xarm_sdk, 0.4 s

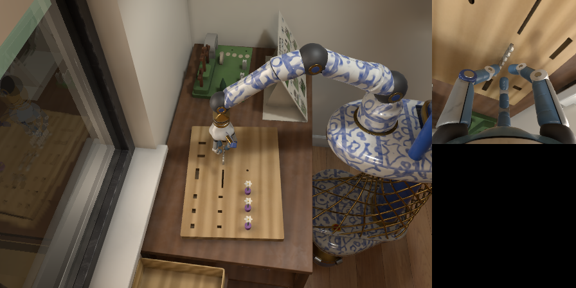R 626 132 81, 0 -1 -100, 100 9 0, 19, tips 0 -17 147, 15 9 147, -15 9 147. Base. Camera 485 1036 1299, 11 -60 -79, -99 -13 -4
arm.set_servo_cartesian([625.9, 132.3, 81.4, 179.9, 0.4, 95.0])
arm.set_gripper_position(111)
arm.move_thumb(0.0, -17.3, 147.2)
arm.move_index(15.1, 8.6, 146.7)
arm.move_middle(-14.8, 8.8, 146.6)
base.move(0.0, 0.0, 0.0)

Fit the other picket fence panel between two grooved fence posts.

arm.set_servo_cartesian([626.8, 135.0, 74.5, 179.7, 0.2, 95.0])
arm.move_thumb(0.0, -17.1, 147.1)
arm.move_index(15.3, 8.6, 146.6)
arm.move_middle(-14.6, 8.9, 146.7)
base.move(0.0, 0.2, 0.0)
